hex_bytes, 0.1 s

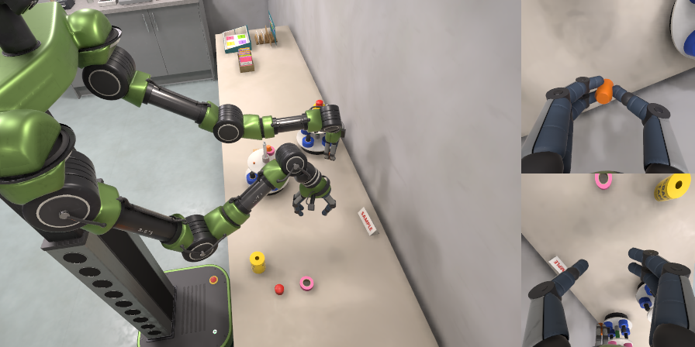R 107 817 585, -1 100 0, -99 -1 17, 57, tips 0 -37 145, 12 36 146, -12 36 146. L 225 885 909, 3 100 -4, 45 2 89, 10, tips 0 12 143, 12 -14 146, -12 -15 146. Base. Camera 1044, -5 73 68, 100 7 0

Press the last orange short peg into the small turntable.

7FA8037A48008008008E08008008008008008008008008007F77F47A0800800800FFF800800800800800800800800800800800800
